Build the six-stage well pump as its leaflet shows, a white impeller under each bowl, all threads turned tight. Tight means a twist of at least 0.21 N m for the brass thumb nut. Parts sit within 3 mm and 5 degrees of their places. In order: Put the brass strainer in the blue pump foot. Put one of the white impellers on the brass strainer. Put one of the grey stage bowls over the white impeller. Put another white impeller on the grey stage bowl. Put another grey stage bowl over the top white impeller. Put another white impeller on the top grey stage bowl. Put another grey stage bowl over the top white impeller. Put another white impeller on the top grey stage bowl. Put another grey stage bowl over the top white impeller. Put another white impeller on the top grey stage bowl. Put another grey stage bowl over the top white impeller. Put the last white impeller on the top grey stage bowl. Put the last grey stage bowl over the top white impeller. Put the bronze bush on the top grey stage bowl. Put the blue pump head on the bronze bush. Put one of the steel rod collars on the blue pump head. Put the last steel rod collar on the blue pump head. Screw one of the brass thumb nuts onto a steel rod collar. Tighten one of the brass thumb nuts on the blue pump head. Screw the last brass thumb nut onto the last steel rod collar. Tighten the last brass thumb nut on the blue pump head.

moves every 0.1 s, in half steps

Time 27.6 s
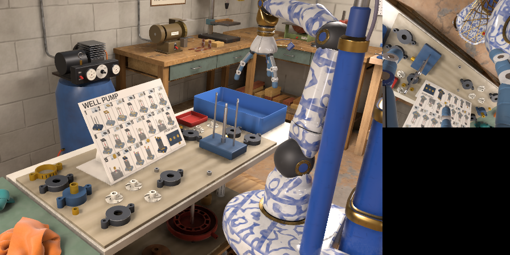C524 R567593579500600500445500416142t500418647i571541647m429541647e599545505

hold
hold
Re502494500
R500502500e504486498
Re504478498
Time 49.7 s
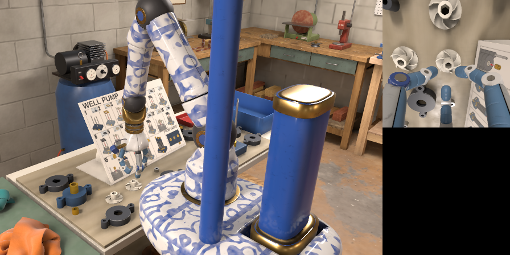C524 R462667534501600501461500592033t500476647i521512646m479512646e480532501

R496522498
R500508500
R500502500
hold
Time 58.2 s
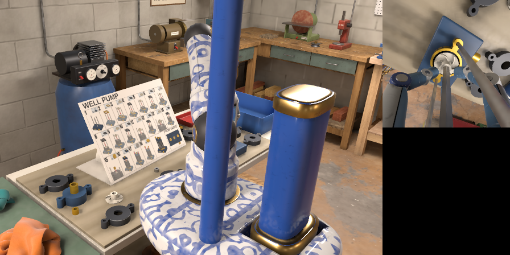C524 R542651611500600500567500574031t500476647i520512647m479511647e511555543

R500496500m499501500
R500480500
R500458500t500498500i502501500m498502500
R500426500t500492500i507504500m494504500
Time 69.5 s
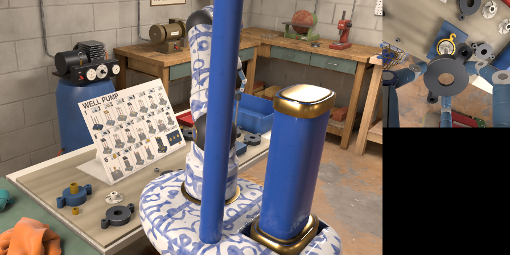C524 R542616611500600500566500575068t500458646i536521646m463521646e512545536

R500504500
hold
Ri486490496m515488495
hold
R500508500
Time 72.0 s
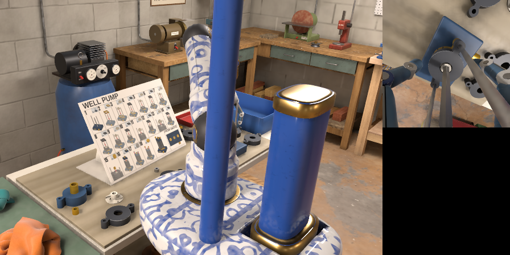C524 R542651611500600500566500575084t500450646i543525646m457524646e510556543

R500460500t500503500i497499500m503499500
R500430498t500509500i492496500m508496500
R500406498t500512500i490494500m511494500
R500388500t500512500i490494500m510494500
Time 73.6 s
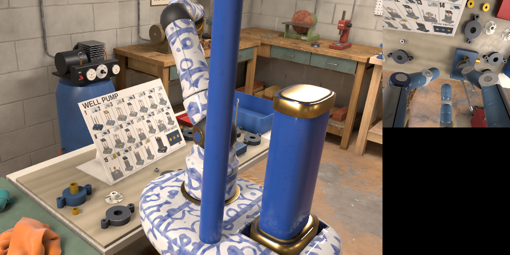C524 R506607605500600500588499548028t500477646i518511645m481510645e494539525

R490498499
hold
hold
B500499500
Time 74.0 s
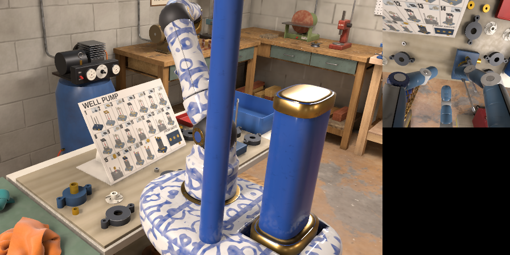C524 R505607605500600500588500548033t500475646i521512646m479512647e494539524

R500500500 B500494500
B500487500
B500480500
B500474500
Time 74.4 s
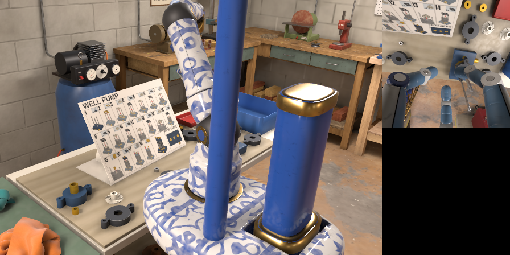C524 R507607608500600500588499548033t500475646i521512646m479512647e497539528

B500468500
B500462500
B499457499
B499453499
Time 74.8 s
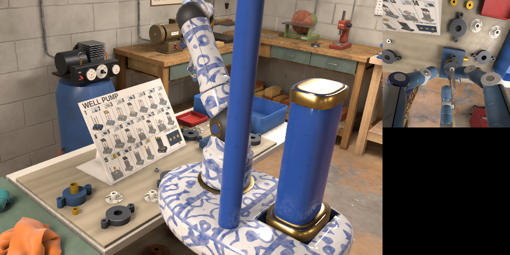C524 R518607620500600500588499548033t500475646i521512646m479512647e507539539

B500448500
B500445500
B500443500
B499442499
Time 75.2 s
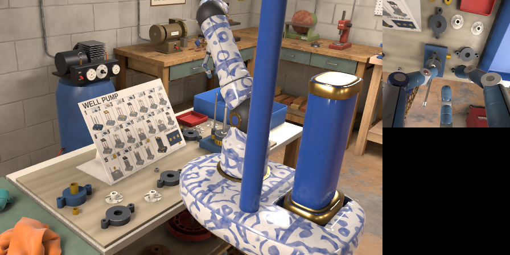C524 R531607635500600500588500547033t500475646i521512646m479512647e522539556

B499442500
B499442500
B500443499
B500445499
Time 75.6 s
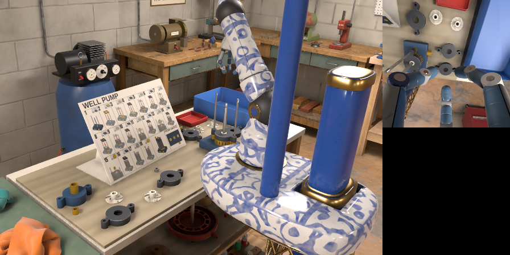C524 R547607653500600500588500547033t500475646i521512646m479512647e538539574

B500448500
B500452500
B500457500
B499462500
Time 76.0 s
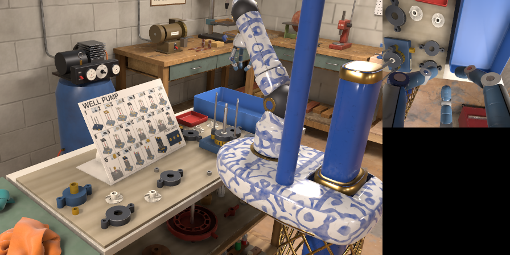C524 R561607669500600500588500547033t500475646i521512646m479512647e551539589

B499468500
B500474499
B500481499
B500487500
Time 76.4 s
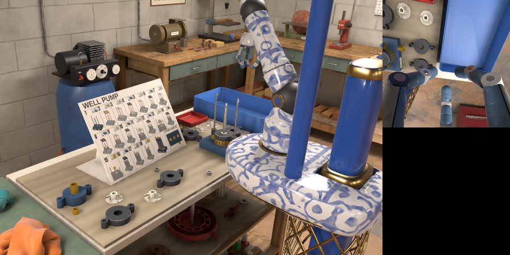C524 R570607679500600500588500547033t500475646i521512646m479512647e559539598

hold
hold
hold
hold
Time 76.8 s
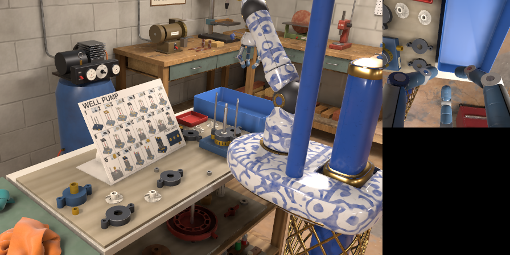C524 R571607680500600500588500547033t500475646i521512646m479512647e560539599

hold
R490516499
R476536496
R460562495
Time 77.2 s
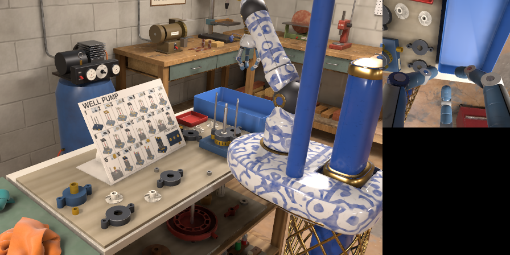C524 R569610679500600500588500547033t500475646i521512646m479512647e558540599

R447584492
R439600491
R433606490
R431610490
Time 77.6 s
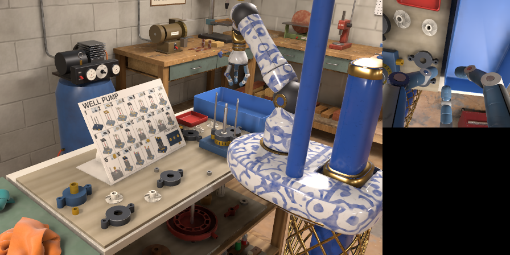C524 R557630678500600500588500547033t500475646i521512646m479512647e551545600

R431610490
R429612490
R431610490
R439604491e459556513
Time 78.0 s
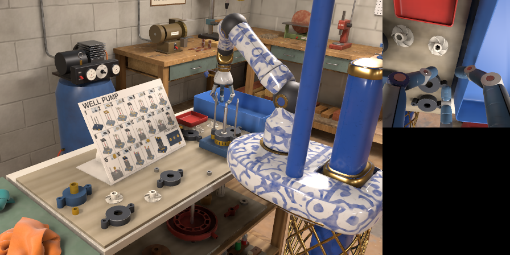C524 R542653675501600500588500547033t500475646i521512646m479512647e542555602

R449592492e465554511
R468572495
R486548499
R496524500
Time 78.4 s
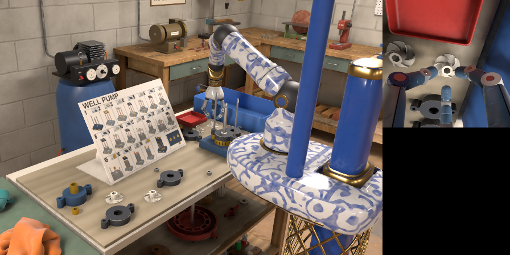C524 R535668674501600500588500547033t500475646i521512646m479512647e537564605

R500508500
R500502500
hold
hold
hold
